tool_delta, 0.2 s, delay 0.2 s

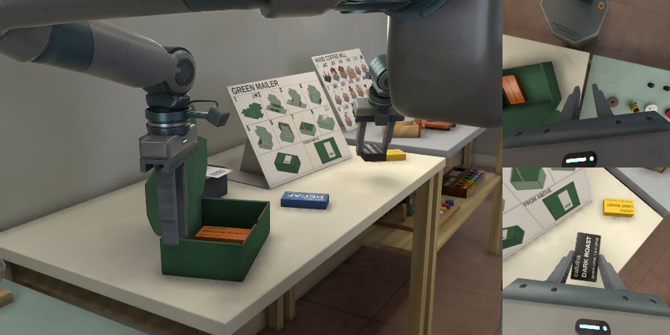R 327 412 1621, -2 88 47, 100 -1 5, 59. L -128 361 902, 0 100 0, -24 0 -97, 30. Base. Camera 1278, 0 27 96, 100 2 0

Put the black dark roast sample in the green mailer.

R426423445513500477498 L499500500500500500500
